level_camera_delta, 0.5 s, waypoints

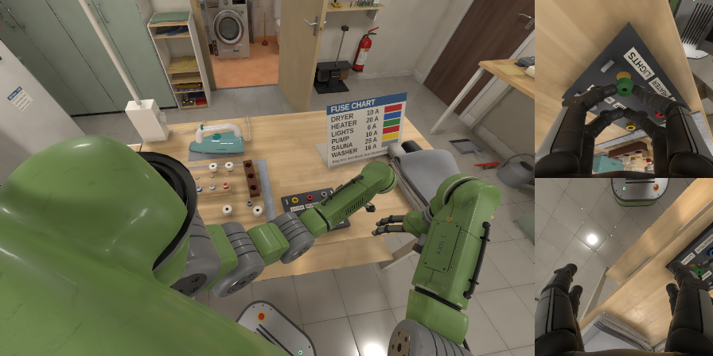R 397 608 223, 0 100 0, -80 0 60, 126, tips 18 -74 147, 18 74 147, -18 74 147, -18 -74 147. L 245 710 394, -27 95 15, -52 -1 -85, 18, tips 18 18 146, 18 -16 146, -18 -6 142, -18 6 142. Base. Head 37 53. Camera 766, 0 80 60, 100 0 0

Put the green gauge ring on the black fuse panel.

R499500500500500500500 L500514501500502498485t500488496i500517493m500505498r500495498 B500500500 E500500
